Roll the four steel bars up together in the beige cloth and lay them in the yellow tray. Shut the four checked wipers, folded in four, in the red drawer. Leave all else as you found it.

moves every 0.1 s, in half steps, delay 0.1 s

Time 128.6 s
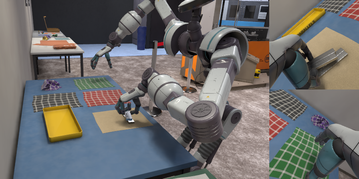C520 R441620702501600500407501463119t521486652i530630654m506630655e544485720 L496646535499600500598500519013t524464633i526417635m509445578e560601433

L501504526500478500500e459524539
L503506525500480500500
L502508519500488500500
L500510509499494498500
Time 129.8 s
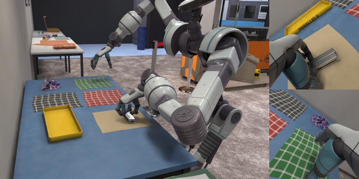C520 R441620702501600500407501463119t521486652i530630654m506630655e544485720 L496650541500600500594500535013t525464633i526417635m509445578e554608441

hold
hold
hold
hold
hold
Li502514494
hold
hold
Lt501487494
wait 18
L501500502
L501502502
L501504502
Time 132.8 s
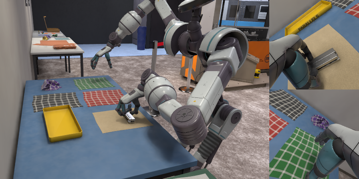C520 R441620702501600500407501463119t521486652i530630654m506630655e544485720 L496651542500600500594500535013t525464633i526417635m509445578e554608441

L501502502
L501500502
hold
hold
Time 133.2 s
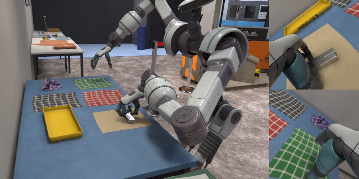C520 R441620702501600500407501463119t521486652i530630654m506630655e544485720 L496651542500600500594500535013t525464633i526417635m509445578e554609441

L502498499
L502500499
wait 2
L500500500
L500502500
hold
